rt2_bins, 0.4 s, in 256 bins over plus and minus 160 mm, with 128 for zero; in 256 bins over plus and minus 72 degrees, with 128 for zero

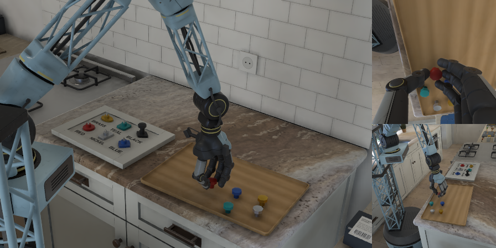R 483 -414 982, 6 -3 -100, 89 -44 7, 27, tips 0 -22 175, 30 16 177, 0 28 179, -30 14 176. Camera -863 -718 1913, 85 25 -47, 29 -96 2

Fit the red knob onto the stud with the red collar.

0 130 132 133 128 128 132 235 128 128 128 128 127 128 128 127 127 128 128 128
